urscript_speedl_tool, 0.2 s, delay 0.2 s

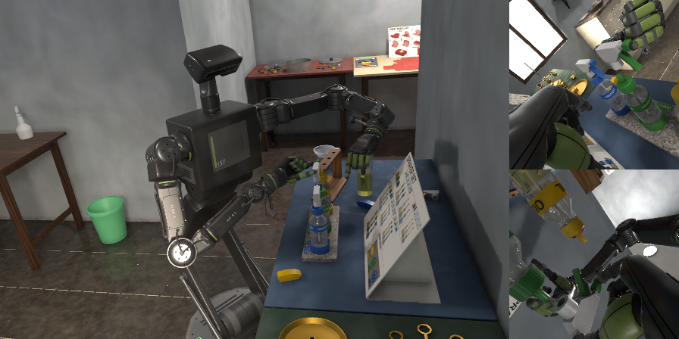R 132 593 1287, 94 -29 -20, 21 1 98, 49, tips 15 4 125, 15 90 127, 6 45 63, -10 43 56, -22 41 51. L 271 636 1295, -18 96 -19, 66 26 70, 64, tips 15 7 125, 15 -100 125, 6 -44 74, -10 -40 66, -22 -39 59. Base. Camera 1642, -5 41 91, 99 11 0

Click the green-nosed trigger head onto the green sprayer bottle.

speedl(in_tool([0.025, 0.001, -0.006, 0.00, 0.00, 0.00]), a=5) # right
rq_move(167) # right
set_thumb([0.000, 0.000, 0.000]) # right
set_index([0.000, 0.000, 0.000]) # right
set_middle([0.000, 0.000, 0.000]) # right
set_ring([0.000, 0.000, 0.000]) # right
set_little([0.000, 0.000, 0.000]) # right
speedl(in_tool([0.000, 0.000, 0.000, 0.00, 0.00, 0.00]), a=5) # left
rq_move(87) # left
set_thumb([0.000, 0.000, 0.000]) # left
set_index([0.000, 0.000, 0.000]) # left
set_middle([0.000, 0.000, 0.000]) # left
set_ring([0.000, 0.000, 0.000]) # left
set_little([0.000, 0.000, 0.000]) # left
set_base([0.000, 0.000, 0.00])
